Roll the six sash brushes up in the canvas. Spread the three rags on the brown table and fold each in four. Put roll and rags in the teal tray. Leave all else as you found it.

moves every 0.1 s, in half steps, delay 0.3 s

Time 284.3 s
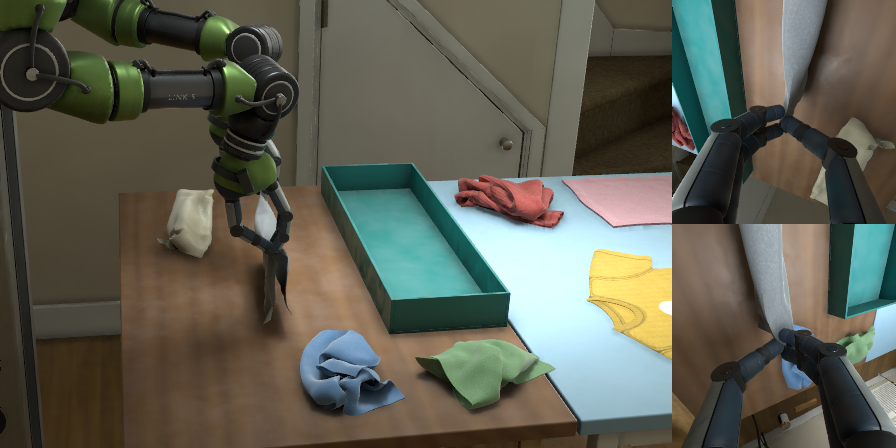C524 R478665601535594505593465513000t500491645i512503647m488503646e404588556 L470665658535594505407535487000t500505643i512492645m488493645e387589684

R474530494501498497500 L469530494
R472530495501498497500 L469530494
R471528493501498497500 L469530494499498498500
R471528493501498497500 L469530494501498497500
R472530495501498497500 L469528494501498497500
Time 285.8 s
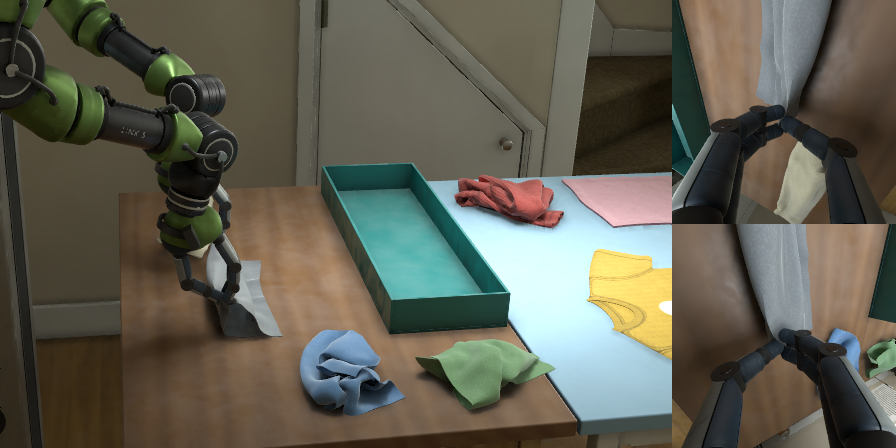C524 R461685598540592507590460516000t500491645i512503647m488503646e400585546 L451685654540591508410540484000t500505643i512492645m488493645e380587694

R468526493 L467526494499498498500m500506498
R468524493502498499500 L465524495
R467522494 L465524495i500507498
R467520494 L464522493499500498500
R467518494 L464520493
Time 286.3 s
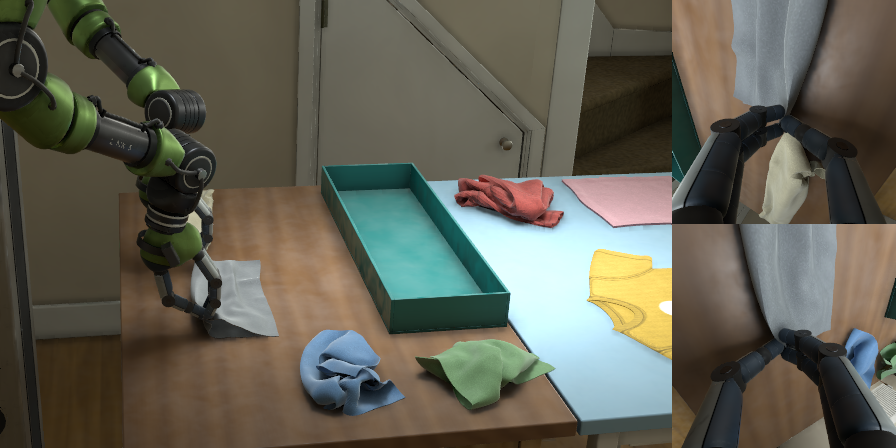C524 R453691596541591508589458517000t500491645i512503647m488503646e402583540 L442691653541591508411542483000t500505643i512492645m488493645e381586699

R469514494500500500500 L469514494
R476510495 L476510495
L485504497
R492502498 L493502499
R497500499
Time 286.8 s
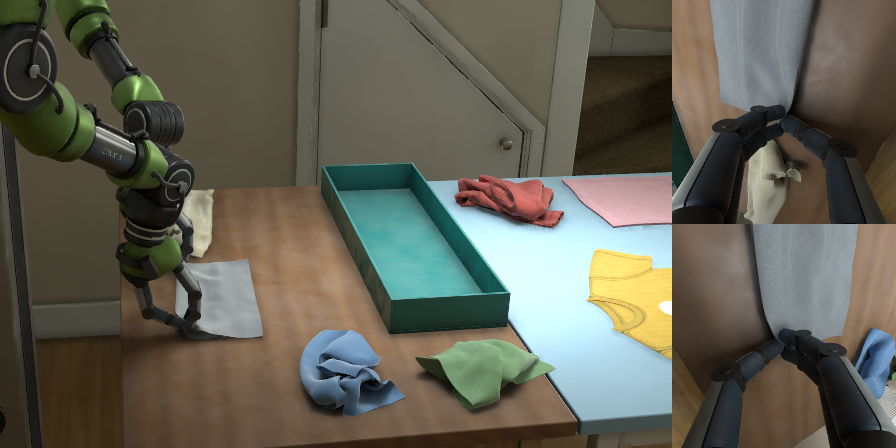C524 R446695595542591508589458517000t500491645i512503647m488503646e406583535 L435695651542590508411543483000t500506643i512493645m488494645e384586703

hold
hold
hold
hold
R496500500t500510495i500491495m500494497 L497500499501500502500t500495498i500504498m500504498
